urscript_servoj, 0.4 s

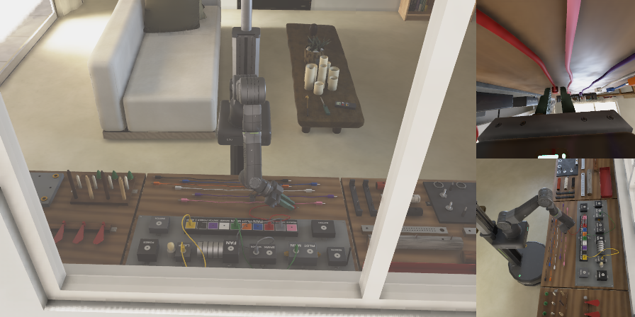R joints -4 68 81 79 55 38, 551 206 15, 10 82 -57, -99 12 0, 19. Torso joints 524. Base. Camera 1991 12 1422, -78 -2 -63, -3 100 0
servoj([-0.0775, 1.1895, 1.4130, 1.3863, 0.9605, 0.6591])
rq_move(212)
set_torso([0.524])
set_base([0.000, 0.000, 0.0000])

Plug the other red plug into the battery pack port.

servoj([-0.0770, 1.1919, 1.4125, 1.3852, 0.9593, 0.6586])
rq_move(255)
